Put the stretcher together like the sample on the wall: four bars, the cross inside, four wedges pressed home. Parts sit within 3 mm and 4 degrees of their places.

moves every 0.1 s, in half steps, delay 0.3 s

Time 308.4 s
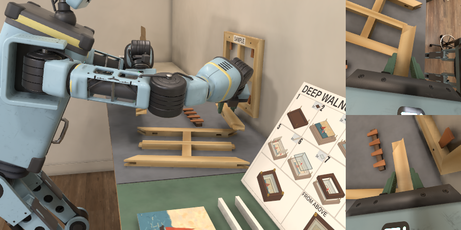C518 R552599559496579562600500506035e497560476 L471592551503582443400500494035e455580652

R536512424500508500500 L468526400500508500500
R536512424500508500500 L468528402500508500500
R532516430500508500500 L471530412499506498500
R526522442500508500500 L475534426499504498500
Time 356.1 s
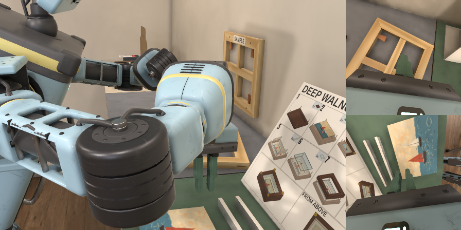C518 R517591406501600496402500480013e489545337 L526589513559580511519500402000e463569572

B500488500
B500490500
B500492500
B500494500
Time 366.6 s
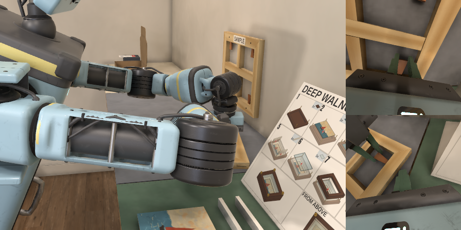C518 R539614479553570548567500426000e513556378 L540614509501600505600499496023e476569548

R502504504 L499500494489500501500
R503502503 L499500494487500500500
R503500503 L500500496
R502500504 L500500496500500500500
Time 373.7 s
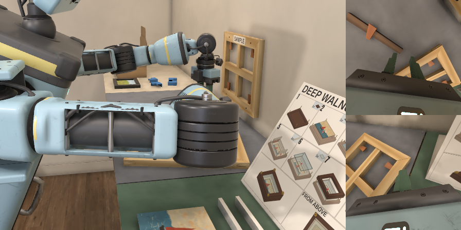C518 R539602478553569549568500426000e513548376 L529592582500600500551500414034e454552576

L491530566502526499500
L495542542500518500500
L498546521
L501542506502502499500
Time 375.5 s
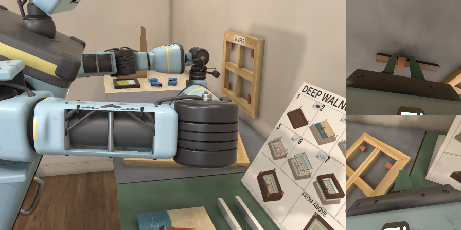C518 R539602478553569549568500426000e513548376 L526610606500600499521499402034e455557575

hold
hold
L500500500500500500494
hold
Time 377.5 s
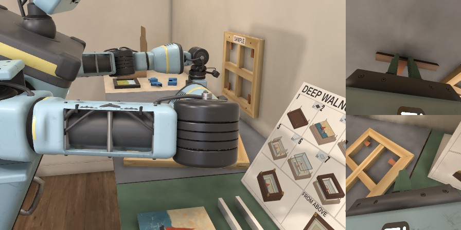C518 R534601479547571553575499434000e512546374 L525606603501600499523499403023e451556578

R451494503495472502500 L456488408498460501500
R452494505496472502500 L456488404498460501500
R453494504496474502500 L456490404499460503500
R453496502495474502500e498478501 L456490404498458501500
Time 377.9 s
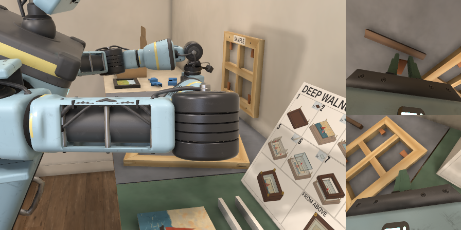C518 R523600480534573559587499452000e512542372 L518600588501600500545499411023e440557584

R451498503495472502500e499478503 L456494404498458501500
R451500503496472502500e499480503 L456498404498460501500e493498503
R451504503496472502500 L456504404499460503500
R453502502496472502500 L458506403498458501500
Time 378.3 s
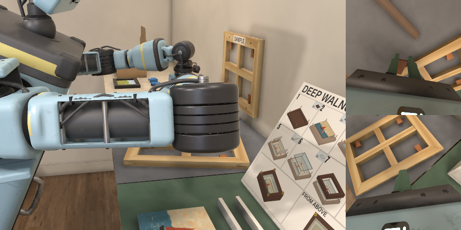C518 R513598480520576562596499471000e512538372 L508598567501600500570499429023e434558586

R452508500496474500500 L458514403498458501500
R453508502496474500500 L459514405500460500500
R453508502496472500500e500488515 L457514405498460501500
R453508502496472500500 L457514405498460501500
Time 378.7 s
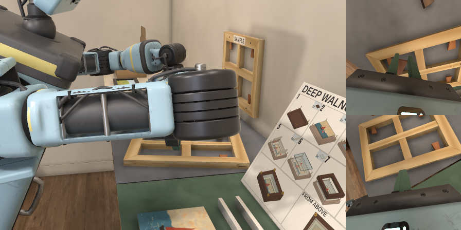C518 R502599481506578563600499492000e512536374 L499599546501600500589499454023e435559586

R452508500496472500500 L460518413499462503500
R453510499494474501500 L465524424499466503500
R458514499496476500500 L476530443500476500500
R463520501496478500500 L483536464500484500500
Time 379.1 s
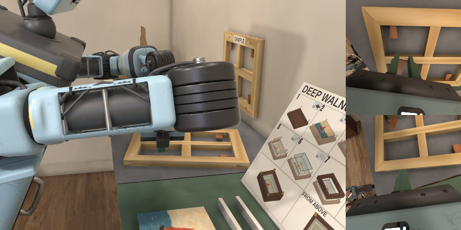C518 R491601481493580560599499512000e512534377 L489602525501600500598499482023e442563582

R471530500498484501500 L492538482e504514494
R482538499498490501500 L498532495
R493538499e502518514 L500522500
R498534501e501514513 L500512500500498500500
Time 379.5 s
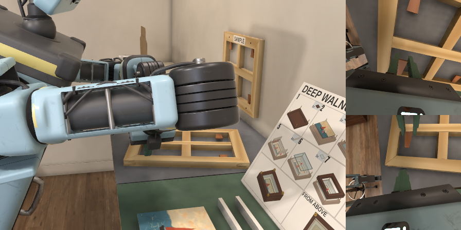C518 R482605481483582555595500530000e512537381 L484610514500600500600500499023e446568579

R500522500
R500510500
R500506500
R500502500
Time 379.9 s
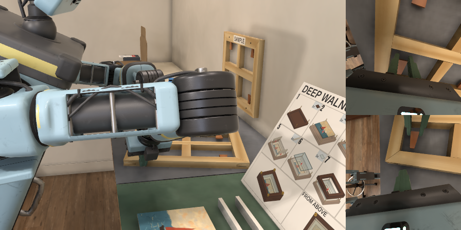C518 R481613481481582554595500533000e513540383 L485614513500600500600500500023e445569579

hold
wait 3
R501500502 L500502496502500499500
R502502504 L498504492
R502502504 L498504492504502498500
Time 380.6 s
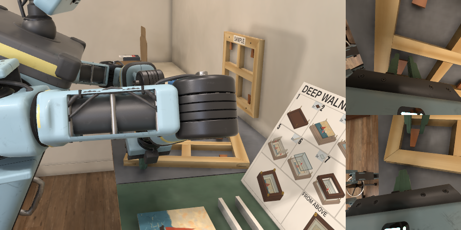C518 R481613481481582554595500533000e513541383 L485614513500600500600500500023e445569579

R502502504 L498502492504502498500
R502502504500498500500 L500502491504500498500
R502502504 L500502491
R502502504 L499500494
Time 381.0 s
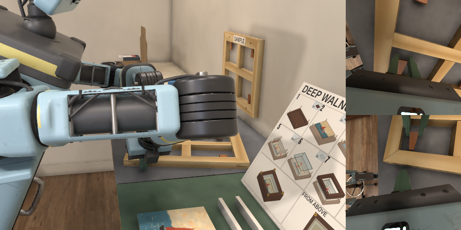C518 R481614482481582554595500533000e513541384 L484614512501600503600499499023e447570577

R502502504 L499500494496500500500
R502502504 L499500494491500500500
R502500504 L500500496489500501500
R502500504 L498500496487500501500
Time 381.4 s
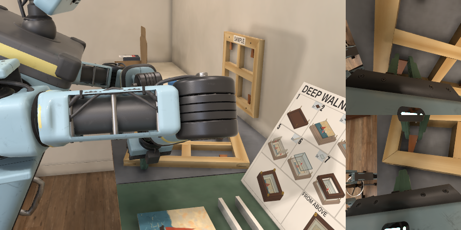C518 R481614483481582554594500533000e513541384 L484615510501600503600499499023e448570576

R500502504 L500502496
R500502504 L500500496500500500500
R502500504 L499498494504500498500
R502500504 L498498492506500499500
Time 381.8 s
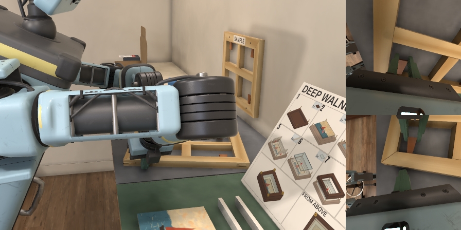C518 R482615484481582554594500533000e513542385 L484615509501600495600499499023e446571578

L499500489
L499500489
L500500491
hold
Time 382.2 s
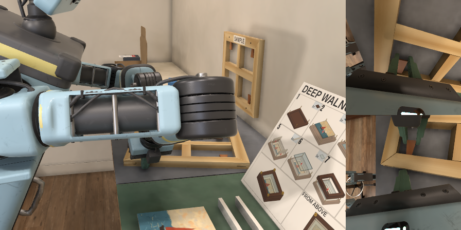C518 R482615484481582554594500533000e513542386 L484615507501600499600499499023e449571576

hold
hold
L498500501500500500510
hold
L500500500
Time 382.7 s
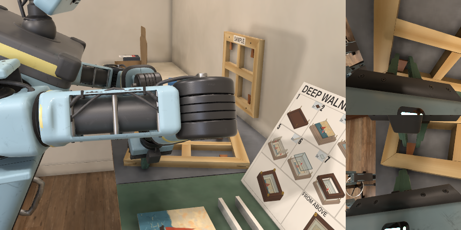C518 R482615484481582554594500533000e513542386 L484615506501600499600499499023e450571575

hold
L501500502500502500500
L501498506
L501498511502504499500
L501498513503504501500
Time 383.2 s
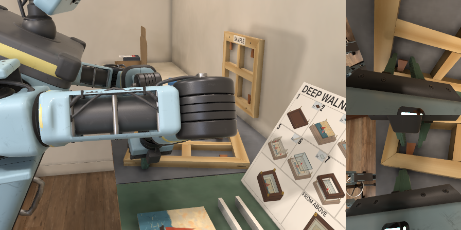C518 R482615484481582554594500533000e513542386 L484615506501600499600499499033e449571575

L501498511503504501500
L501498506
hold
hold
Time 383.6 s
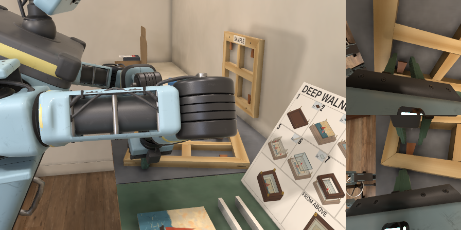C518 R482615484481582554594500533000e513542386 L484614509501600500600499496033e448571576

L500500500500500500479
hold
hold
hold
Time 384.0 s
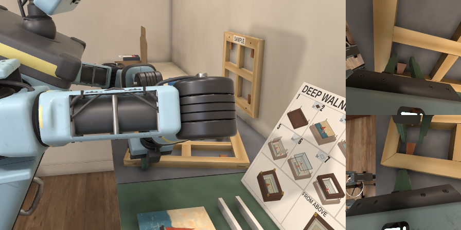C518 R482615484481582554594500533000e513542386 L484614509501600500600499496031e448570576

L499500498
L499500494
R499500503 L500500491
R500498504 L500500491497500499500
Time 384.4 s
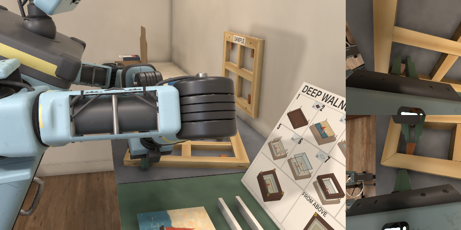C518 R482615484481582554594500533000e513542386 L484614509501600500600499496012e448570576

R500498509502500499500 L500500491496502500500
R500496513504500500500 L499500487496502500500
R500496515 L498500486
R501496517506500499500 L497500484494502501500
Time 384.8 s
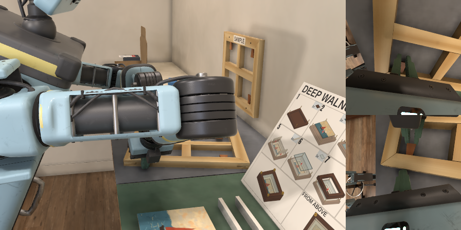C518 R482615485481582554594500533000e513542386 L484614508501600499600499495012e449571576

hold
hold
L498498481
hold
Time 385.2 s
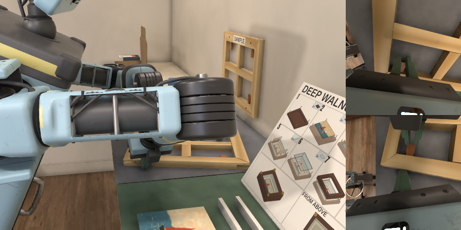C518 R482615485481582554594500533000e513542386 L484614508501600499600499495012e449571576

hold
L497500484
hold
hold
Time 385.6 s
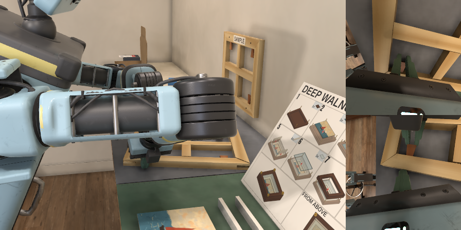C518 R481615485481582554594500534000e513542386 L484614508501600500600499495012e449571576

R502496514
R501496513504500500500 L498500486
R502498510 L498500490496500500500
R502498505502500499500 L499500494
R501500502 L498500496498500501500
R500498500 L501498502500500500500
R501498497500502500500 L500492504
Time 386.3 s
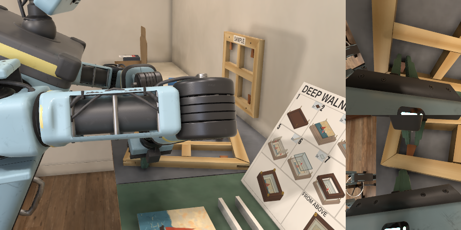C518 R481615485480582554594500534000e513542386 L484614508501600500600499495012e449571576

R500490496 L502482508
R498480492 L502472508500500500500
R501470488500500500510 L503462512502502499504e502474505
R503460488500500500506 L507454516504508498500e504468505
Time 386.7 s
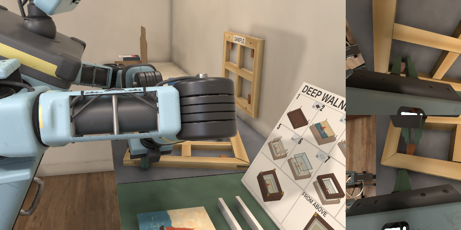C518 R482614484481582554594500533000e513541385 L484613508501600500600499495012e449570576

R507456486500502500511 L514450526507518497510e502466508
R513454485500506500500 L521452537510526498500e499454512
R518458483500508500519 L528456547514532496511e493448514
R526464479500510500500 L536460554515540493500e487454515
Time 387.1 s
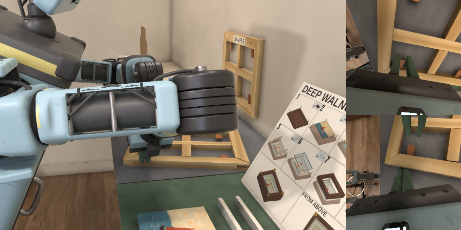C518 R482605481482582554595500532006e512536381 L486603512503600502599497488023e449564578

R530468480500512500516 L538462559516546493511e482462515
R532472479500512500500 L542462562516546493500e482470513
R534474478500512500514 L539462561518546492509e478476514
R534474478500512500500 L534466559517548490500
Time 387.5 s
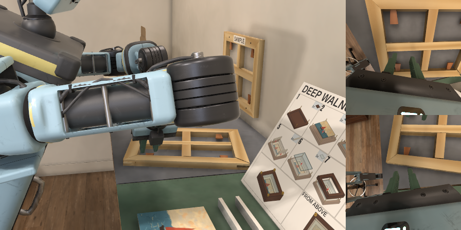C518 R487598478485582555596500526032e511531374 L492594522508599510593496464041e447554581

R533474476500514500506 L527472558515548489505
R535478475500514500500e488482468 L519478555512546488500
R536480477500514500500 L505484550511546486500
R538482476500514500500 L495490546510548482500
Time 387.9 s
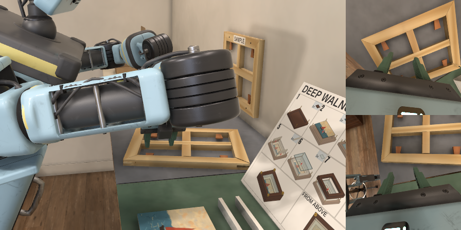C518 R495591472491582557599500515059e509529366 L500586537521596518571497430059e440550585

R537484474500514500500 L488496545507548481500
R535484475500514500500 L482498543507548481500
R532486479500512500500 L480498542508546483500
R527488481500510500500 L481498540506544484500
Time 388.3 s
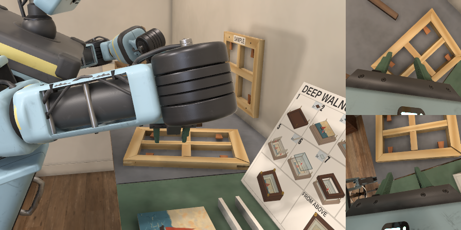C518 R502588467496582557600500506059e506526360 L500583547537592515546497411059e422549590

R520490486500508500500 L484500536504540485500
R514494492500506500500 L486498531505534487500
R507498497 L488500523504526489500
R504500498 L493500514502516495500
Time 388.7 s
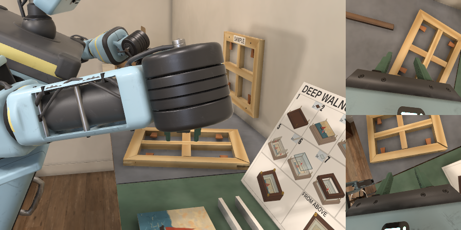C518 R509585463501582558600500497059e505526355 L496583556551586505513498401059e400547592

L497500508501508497500
hold
hold
hold
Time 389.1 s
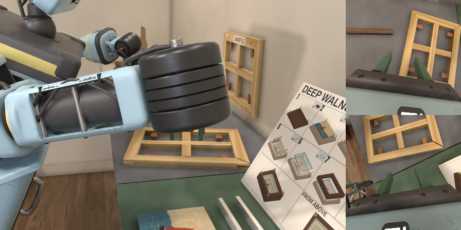C518 R510584462502582558600500495059e504526354 L494583560557582498496500400059e392546591

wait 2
R499506507500500500489 L507506501500506500489
R501514517500500500461 L516514501500514500462
R503526530500502500500 L530526504500524500500
R501538541500502500460 L544536504500532500460
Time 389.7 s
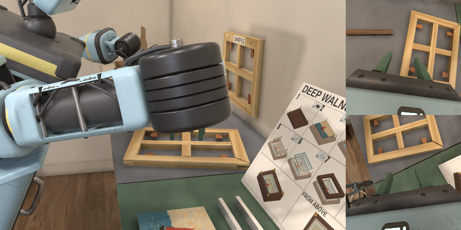C518 R510584462503582558600500495059e505526355 L494583560558582497495500400059e392546591

R502550552500502500469e521510561 L555548505500540500472
R503558556 L558558506500544500500
R502562547 L552564507500540500500
R501564537500502500500 L542566505500532500500
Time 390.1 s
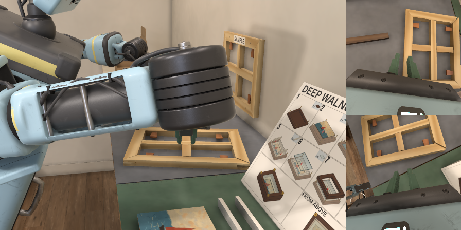C518 R510591469503582557600500494009e508528365 L502589561555582486474500403006e400548592

R502558523 L528560503500522500500
R501552511 L513552500500512500500
R500540504 L504540500e506506499
R498528501 L500530500e504496500
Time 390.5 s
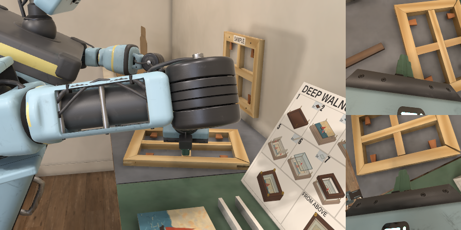C518 R511606479504582557600500493000e512535375 L513605563548582470448499415000e411554592

R500516500 L500516500501500497500e500498500
R500508500
L498502501500500500500
hold
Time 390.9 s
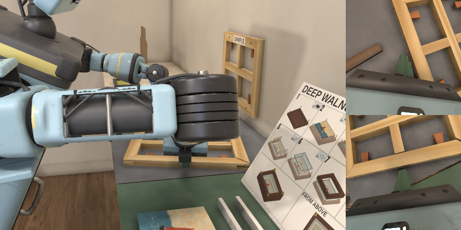C518 R511613480504582557600500493000e513540377 L514612563548582469446500416000e412555592

hold
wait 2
R502502504 L501502497
R502502505500498500500 L500502496
R502504508 L501504493
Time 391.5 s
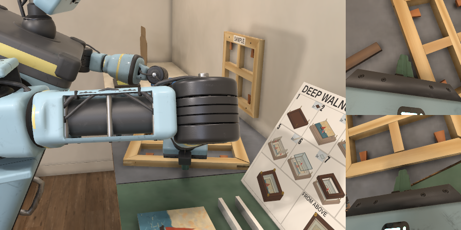C518 R511613480504582557600500493000e513540377 L513612563548582469446500416000e412555592

R502504510500498500500 L500504491
R501504511 L500504491
R502502510500498500500e501494511 L499502494
R502502508 L499500494
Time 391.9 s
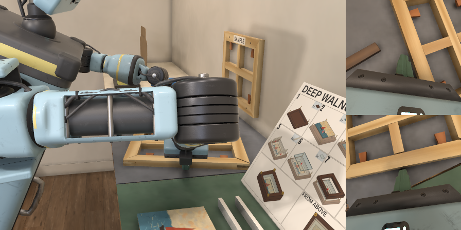C518 R511614482503582557600500495000e513541379 L514613561548582469446500416000e412555592

R500500509 L500500496
R499500507 L500500496
R501500506 L499500494
hold
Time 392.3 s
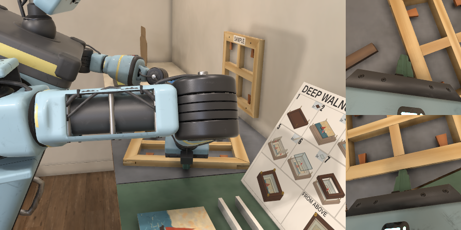C518 R511615484502582557600500496000e513540381 L514613560548582469446500416000e413555591

hold
L500500496
R501498502 L501500497
R500496500 L500496500
R498492496 L501490502
R498480492 L501480506
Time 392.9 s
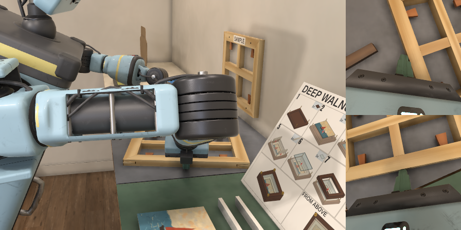C518 R511615484502582557600500496000e513540381 L514613560549582470447500415000e413555591

R499470487500500500510 L500468509500500500511
R499456483 L495454513
R499446478500500500528 L488444517500500500533
R498438468e488458459 L475438518
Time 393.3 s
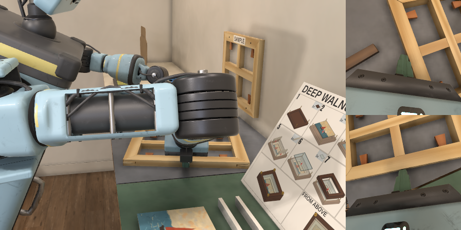C518 R511611483503582557600500495000e512538379 L514610561548582469446500416000e412554592

R497434460500500500529 L463436521500500500529
R497436451 L454436525
R497442444500500500513 L447442529500500500513
R498450448 L453450526
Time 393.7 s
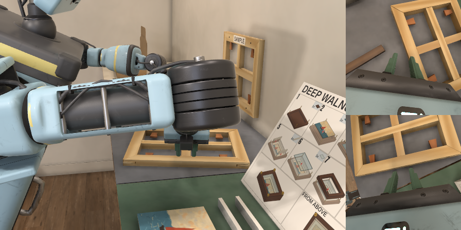C518 R511599477503582557600500495040e510530370 L510597564549582469446500416040e405550592

R498462457 L459462521
R497474470 L472476515
R499484483 L482486508
R501494493 L493492503
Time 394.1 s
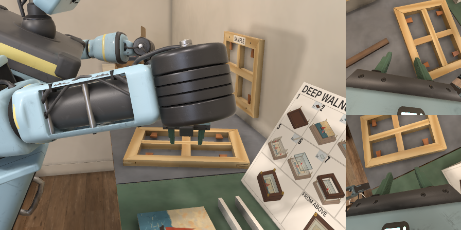C518 R510587466503582558600500495060e506526357 L499585570549582470446501416060e394546591

hold
hold
R500500500
hold
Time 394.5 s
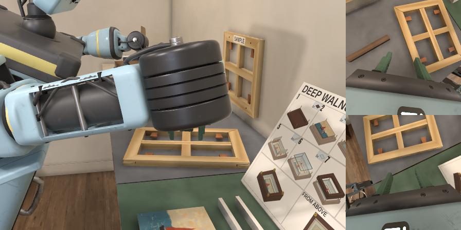C518 R510584462503582557600500495060e504525355 L495582572549582469446500416060e392546591

hold
hold
hold
hold
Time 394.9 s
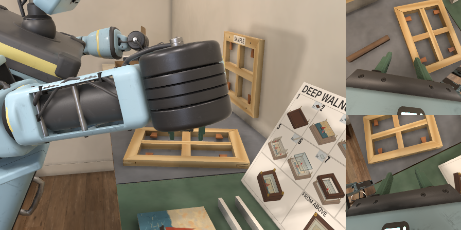C518 R510584462503582557600500495060e504525355 L495582572549582469446500416060e392546591

hold
hold
hold
hold
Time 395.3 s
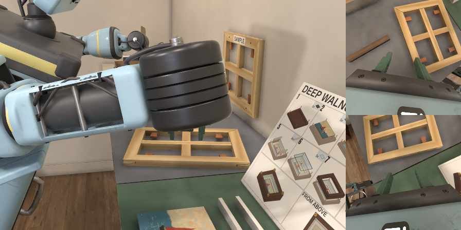C518 R510584462503582557600500495060e504525355 L495582572549582469446500416060e392546591

done
